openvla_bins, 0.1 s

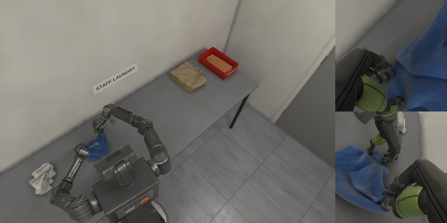R -490 149 1689, -6 59 81, -85 39 -35, 0, tips 16 38 125, 21 52 126, 5 52 126, -13 47 122, -28 49 109. L -611 301 1701, -6 58 81, 62 66 -42, 38, tips 15 -21 125, 21 -73 125, 4 -73 126, -13 -74 122, -28 -76 109. Base. Camera 1599, 5 -59 -81

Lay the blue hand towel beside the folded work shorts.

128 128 128 128 128 128 0 128 128 128 128 128 128 128 128 128 128 128 128 128 128 128 128 128 128 128 128 128 100 128 128 128 128 128 128 128 128 128 128 128 128 128 128 128 128 128 128
